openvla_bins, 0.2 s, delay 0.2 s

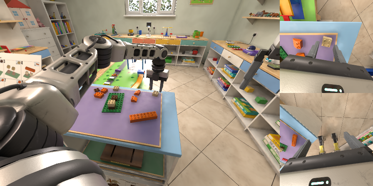R 315 0 246, 0 81 59, 76 38 -52, 110. L 94 -24 632, 0 81 59, 92 23 -32, 46. Base. Head 40 36. Camera 407, 0 -81 -59

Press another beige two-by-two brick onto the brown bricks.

128 128 128 128 128 128 255 128 128 128 127 128 128 108 128 128 128 128 128
